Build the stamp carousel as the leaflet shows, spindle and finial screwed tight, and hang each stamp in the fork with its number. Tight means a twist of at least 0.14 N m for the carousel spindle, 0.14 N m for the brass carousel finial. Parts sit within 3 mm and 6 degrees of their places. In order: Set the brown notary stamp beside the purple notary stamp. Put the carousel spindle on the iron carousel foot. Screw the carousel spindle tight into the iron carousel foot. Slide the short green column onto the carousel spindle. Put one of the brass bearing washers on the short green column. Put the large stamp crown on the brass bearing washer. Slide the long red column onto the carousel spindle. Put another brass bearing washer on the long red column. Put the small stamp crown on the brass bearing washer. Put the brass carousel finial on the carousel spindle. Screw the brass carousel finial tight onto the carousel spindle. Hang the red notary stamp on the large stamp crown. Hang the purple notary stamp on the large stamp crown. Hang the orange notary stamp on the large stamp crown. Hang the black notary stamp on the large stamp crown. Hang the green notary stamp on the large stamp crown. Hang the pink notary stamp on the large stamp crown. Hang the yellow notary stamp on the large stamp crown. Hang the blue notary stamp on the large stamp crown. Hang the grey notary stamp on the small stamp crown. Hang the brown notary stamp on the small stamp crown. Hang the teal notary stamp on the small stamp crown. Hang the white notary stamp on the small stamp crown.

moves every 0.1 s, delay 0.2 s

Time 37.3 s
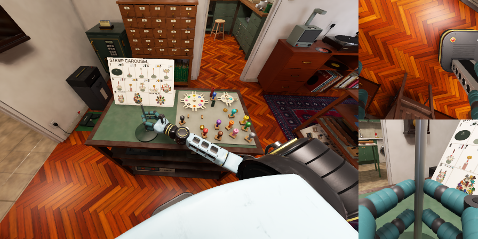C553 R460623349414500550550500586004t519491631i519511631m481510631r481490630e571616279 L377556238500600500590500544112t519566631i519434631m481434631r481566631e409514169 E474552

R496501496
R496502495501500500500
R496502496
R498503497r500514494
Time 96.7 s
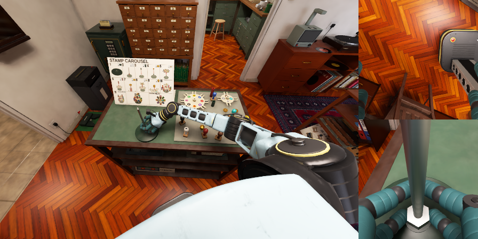C553 R454644346419557486482500598001t519492629i519509629m481518631r481482631e562597314 L377556237500600500590500544112t519566631i519434631m481434631r481566631e409514169 E474552

Rt500514494i500481490m500474488r500526488
Rt500508497i500488494m500478490r500521491
Rt500501500i500498499m500488495r500512496
Rt500495502i500506502m500496499r500504499
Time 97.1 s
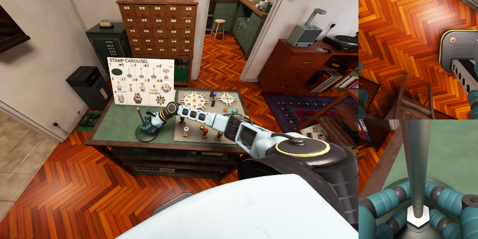C553 R454644346419557486482500598000t519495628i519506628m481517631r481483631e562597314 L377556237500600500590500544112t519566631i519434631m481434631r481566631e409514169 E474552

hold
Rm500495498
Rt500504498i500494497m500486495r500513495
Rt500511494i500483491m500477489r500523490
Rt500513493i500480489m500474487r500526487
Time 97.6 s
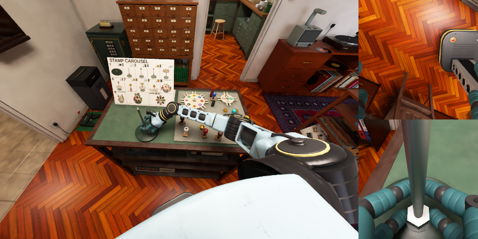C553 R454644346419557485482500598004t519490630i519511629m481518631r481482631e562597314 L377556237500600500590500544112t519566631i519434631m481434631r481566631e409514169 E474552

Rt500510495i500485492r500525488
Rt500503498i500494497m500483493r500516493
Rt500497502i500504502m500493498r500506498
Rt500495502i500507503m500496499r500504499
hold
Rt500500499i500500499m500491497r500509497
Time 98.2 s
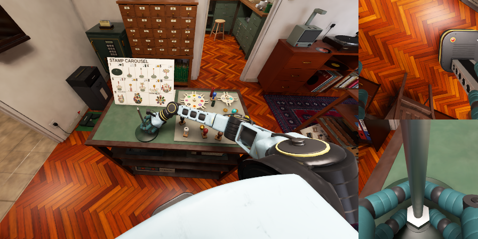C553 R454644346419557485482500598000t519493629i519507628m481517631r481482631e562597314 L377556237500600500590500544112t519566631i519434631m481434631r481566631e409514169 E474552

Rt500508496i500488494m500481492r500518492
Rt500514493i500480489m500474487r500526487
Rt500512495i500483491r500525488
Rt500507497i500489495m500478490r500521491
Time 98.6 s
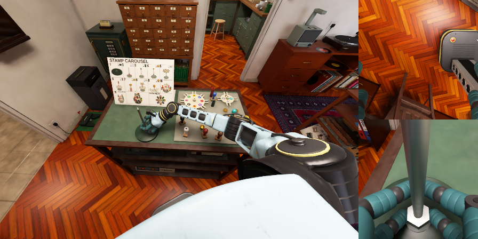C553 R454644346419557485482500598000t519494628i519506627m481517631r481483631e562597314 L377556237500600500590500544112t519566631i519434631m481434631r481566631e409514169 E474552

Rt500500501i500499500m500488496r500511496
Rt500495502i500507503m500496499r500504499
Rt500495502r500504499
hold
Rt500504498i500494497m500486495r500513495
Rt500512494i500483491m500477489r500523490
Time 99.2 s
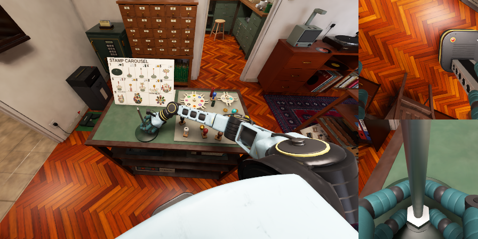C553 R454644346419557486482500598002t519491629i519510629m481518631r481482631e562597314 L377556237500600500590500544112t519566631i519434631m481434631r481566631e409514169 E474552

Rt500513493i500480489m500474487r500526488
Rt500510496i500485492m500475488
Rt500503499i500494497m500483493r500516493
Rt500496502i500504502m500493498r500506498
R501499500500501500500t500494502i500507503m500496499r500504499
R501499500500506500500t500495502r500504499
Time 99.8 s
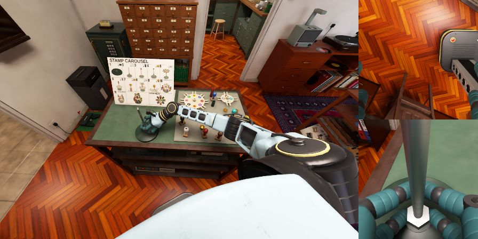C553 R454644346419557485482500598000t519494628i519506627m481517631r481483631e562597314 L377556237500600500590500544112t519566631i519434631m481434631r481566631e409514169 E474552

R501500499500512500500t500501500i500499500m500491497r500509497
R502500499501517500500t500509497i500488495m500482493r500518493e516498499
R501500499500519500500t500514493i500480489m500474487r500526488
R501499499500520500500
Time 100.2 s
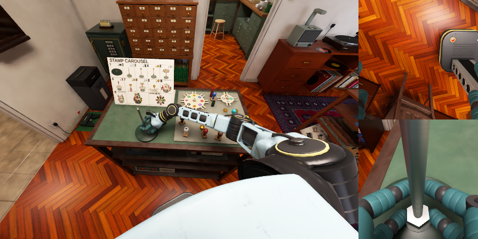C553 R454644347419558492491500600003t519491629i519510629m481517631r481482631e563597313 L377556237500600500590500544112t519566631i519434631m481434631r481566631e409514169 E474552

R501499499500520501500t500507496i500489494m500478490r500521491
R501499499500519501500t500499500i500499499m500488495r500511496
R501499499500519501500t500495502i500507502m500496498r500503499
R501499499500520501500t500495502m500495498
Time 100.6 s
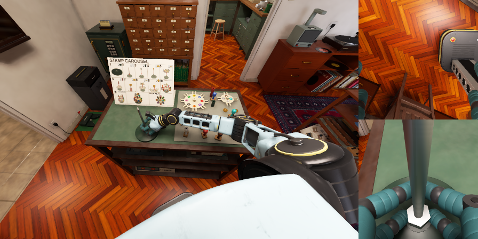C553 R454644347419558511513499599000t519495628i519506627m481517631r481483630e568597313 L377556238500600500590500544112t519566631i519434631m481434631r481566631e409514169 E474552

R501499500500521501500i500505502r500503500
R501499500500521500500t500504498i500494498m500484494r500512496
R501499500500521500500t500512494i500483492m500475489r500522491
R501499500501521500500t500514494i500480490m500471487r500525489
